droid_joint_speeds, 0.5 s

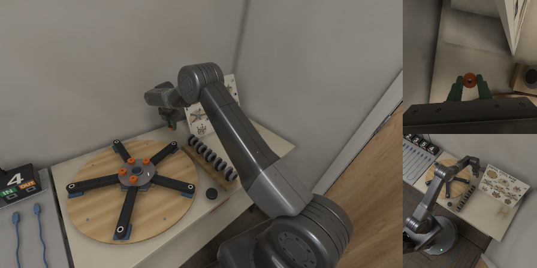R joints -12 73 39 -11 65 77, 796 58 54, 10 -15 -98, -86 -50 -1, 28. Torso joints 462. Base. Camera 14 311 641, 69 -39 -61, -43 -90 9

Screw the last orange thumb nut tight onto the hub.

[-0.23, -0.43, 0.74, -0.01, -0.34, -0.22, 0.86, 0.000, 0.000, 0.000, 0.000]
